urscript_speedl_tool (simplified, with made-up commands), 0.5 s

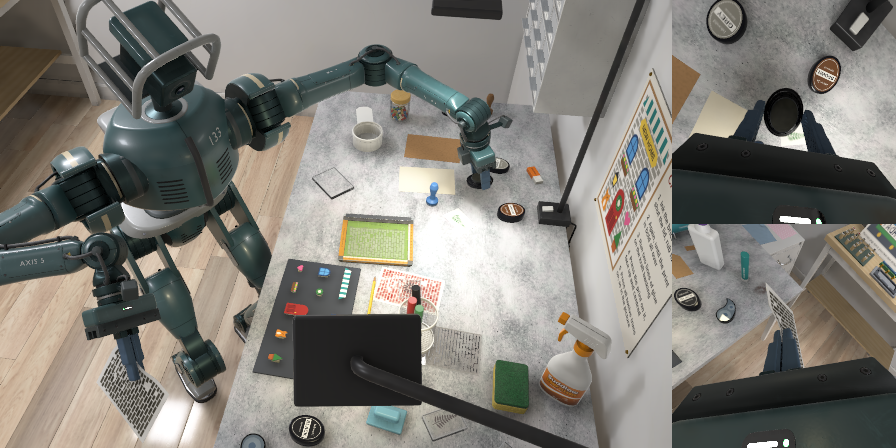R -347 862 469, 25 63 -74, -63 -47 -62, 0. L 350 992 1079, 25 97 6, 24 0 -97, 52. Base. Camera 1086, -1 73 68, 100 2 0

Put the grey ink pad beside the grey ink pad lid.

right: speedl(in_tool([0.000, 0.000, 0.000, 0.00, 0.00, 0.00]), a=5)
right: rq_move(254)
left: speedl(in_tool([0.110, -0.059, 0.123, 0.01, 0.00, -0.02]), a=5)
left: rq_move(157)
set_base([0.000, 0.000, 0.000])
